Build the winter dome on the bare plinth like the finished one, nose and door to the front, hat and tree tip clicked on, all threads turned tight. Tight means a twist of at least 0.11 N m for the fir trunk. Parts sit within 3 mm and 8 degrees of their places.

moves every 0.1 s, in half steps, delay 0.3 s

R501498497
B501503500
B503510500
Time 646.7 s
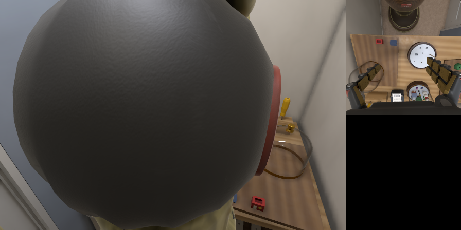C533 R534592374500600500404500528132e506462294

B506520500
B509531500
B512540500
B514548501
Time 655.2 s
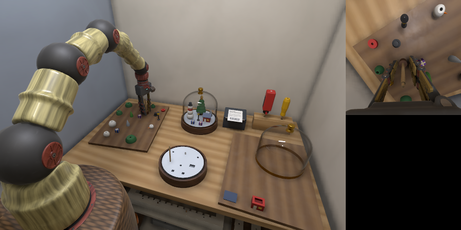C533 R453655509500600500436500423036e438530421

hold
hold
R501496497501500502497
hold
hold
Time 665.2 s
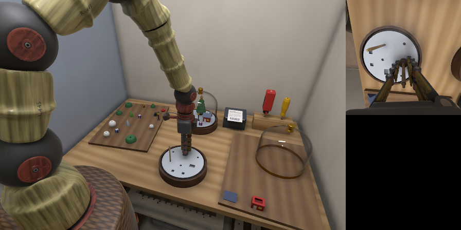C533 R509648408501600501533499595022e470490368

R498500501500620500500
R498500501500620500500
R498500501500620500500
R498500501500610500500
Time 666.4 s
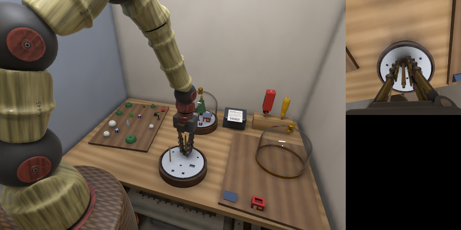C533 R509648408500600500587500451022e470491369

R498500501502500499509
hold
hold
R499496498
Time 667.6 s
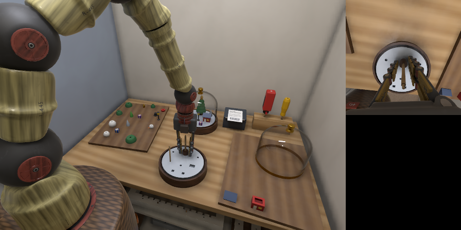C533 R509648408500600500600500494032e470490369

R497496497500380500500
R497496497500380500500
R497496499500380500500
R499496498500380500500
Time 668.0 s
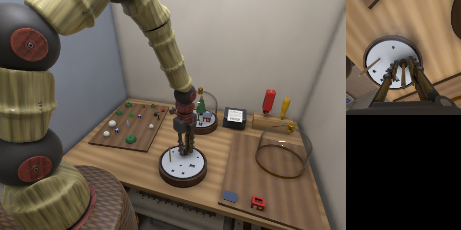C533 R509648408501600500559499581032e470490369

R499496498500380500500
R498498496500380500500
R497498499500380500500
R497496499500380500500
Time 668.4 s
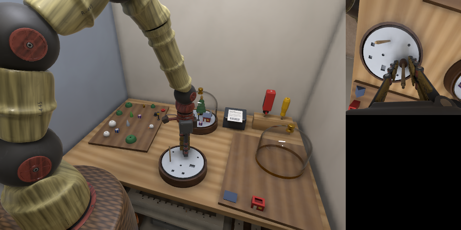C533 R509648408500600501474500597032e470490369

R499496498500380500500
R499496498500380500500
R499496498500380500500
R497496499500380500500
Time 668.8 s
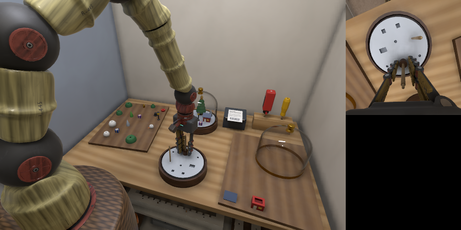C533 R509648408500600501414500551032e470490369

R497496499502380499500
R498496501502380499500
R499496498500380500500
R499496498499380498500
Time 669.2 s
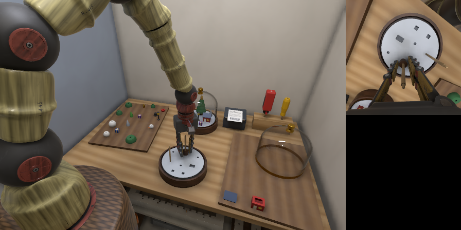C533 R509648408500600501411500455032e470490368

R498496501500380500500
R498496501500380500500
R498496501502382499500
R497498499502390499489
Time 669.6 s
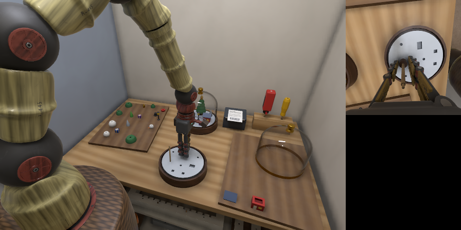C533 R509648408500600500478500402032e470491369

R497496499500430500500
R497496499500472500500
hold
hold
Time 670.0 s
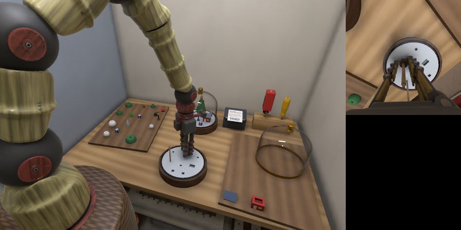C533 R509648408500600500549500413032e470491369

hold
hold
hold
R499496498500508500490
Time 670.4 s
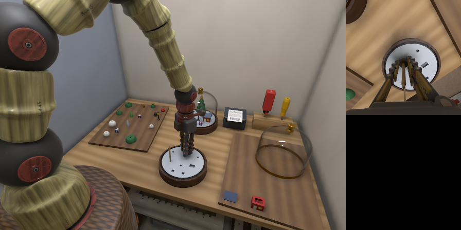C533 R509648408500600500551500414023e470491369

R499496498500550500490
R499496498500594500490
R499496498499616498500
R497496497499620498500
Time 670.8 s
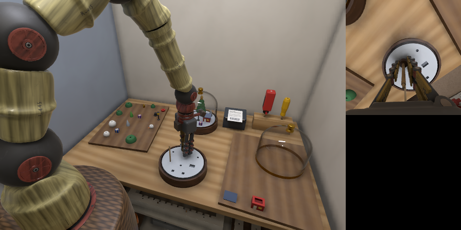C533 R509648408500600500546500411023e470491369

R497496497500620500500
R497496497500620500500
R497496497500620500500
R497496497501620502500
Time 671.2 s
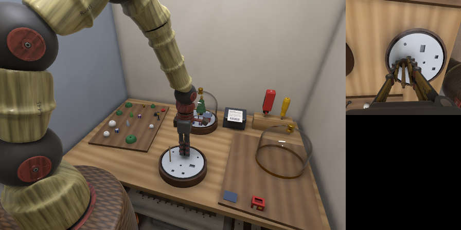C533 R509648408500600501454501411022e470490368

R497496497501620502500
R497496497500620500500
R497496499500620500500
R497496499501620502500
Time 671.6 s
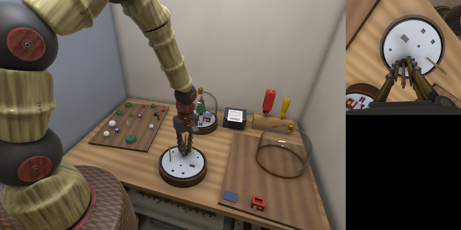C533 R509648408500600501405501469022e470490368

R497496499501620502500
R497496499500620500500
R497496499500620500500
R497496499503620501500
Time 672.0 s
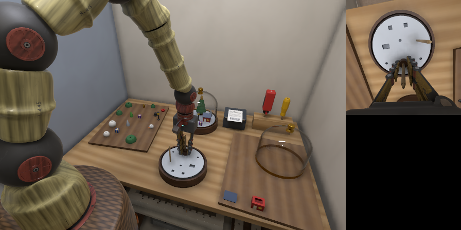C533 R509648408501600501416500554022e470490368

R497496499502620499500
R497496499502620499500
R497496499502620499500
R497496499502620499500
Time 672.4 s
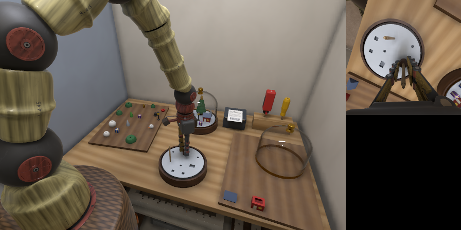C533 R509648408501600500499500600022e470491368

R497496499502620499500
R497496499502620499500
R497496499502620499500
R497496499502620499500
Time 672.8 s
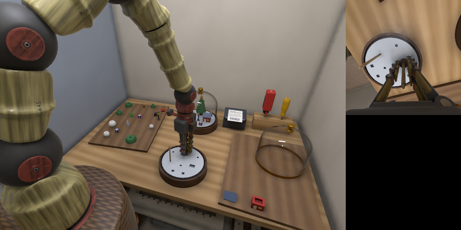C533 R509648408500600500570500572022e470491368

R499498498499620498500
R499498498499612498500
R499496498499570498500
R499496498499526498500
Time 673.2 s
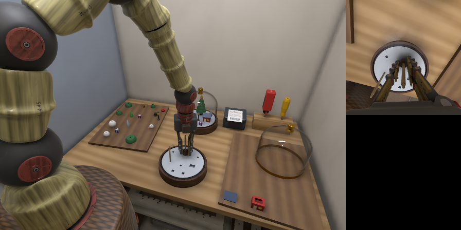C533 R509648408500600500600500492022e470491368

hold
hold
R497496499499500498510
R497496499499500498509
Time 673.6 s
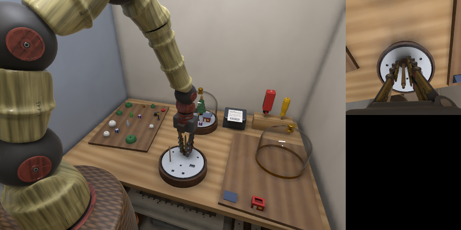C533 R509648408500600500587500451022e470491368

hold
hold
Re512498512
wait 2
R499498498
R498498496500492500500
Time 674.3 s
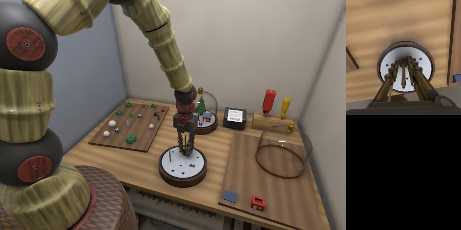C533 R509648408500600500587500451032e470490369

R497498497500450500500
R497496499500406500500
R497496499500386500500
R497496499500382500500
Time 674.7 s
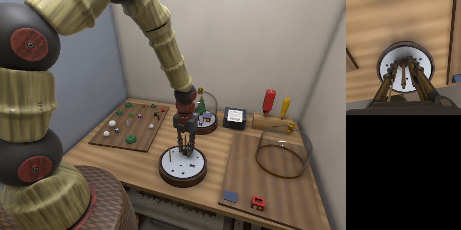C533 R509648408500600500590499457032e470491369

R497498497500380500500
R497496497500380500500
R497496497500380500500
R497496499500380500500
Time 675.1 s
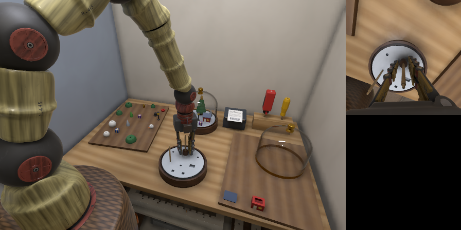C533 R509648408501600500593499538032e470490369

R499498498500380500500
R499496498500380500500
R499496498500382500500
R497496499500382500500
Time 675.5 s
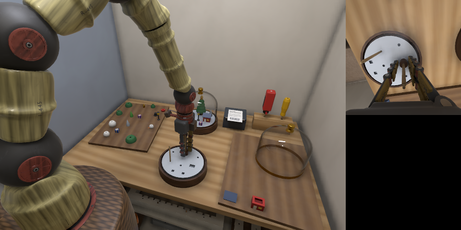C533 R509648408501600500540499592032e470490369

R497498499500380500500
R497496499500380500500
R499496498500380500500
R499496498500380500500
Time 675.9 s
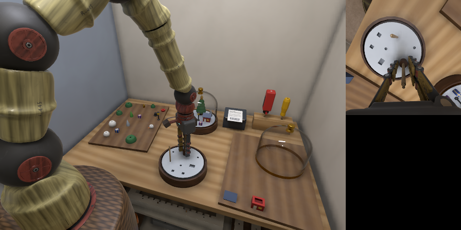C533 R509648408501600501455499589032e470490368

R499498498499380498500
R499496498499380498500
R497496499500382500500
R497496499500382500500
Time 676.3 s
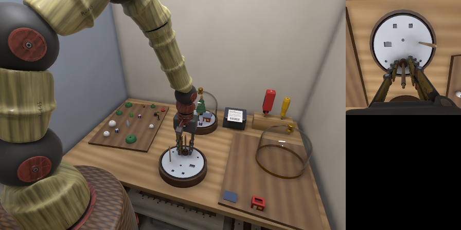C533 R509648408500600501402500521032e470491368

R497496499500380500500
R498496501500380500500
R498496501500380500500
R497498499500380500500
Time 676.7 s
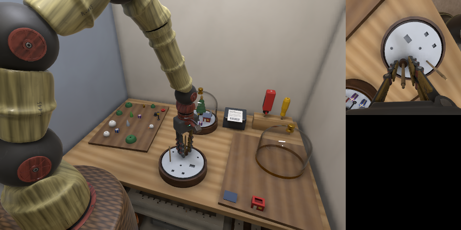C533 R509648408500600500422500438032e470491369

R497498499500382500500
R497496499502390499489
R497496499502430499500
R499496498500474500500
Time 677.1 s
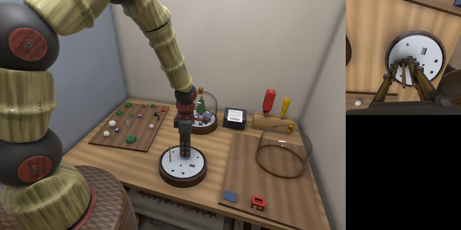C533 R509648408500600500499500400032e470491369

hold
R497496499500500500500
hold
R497496497500508500490
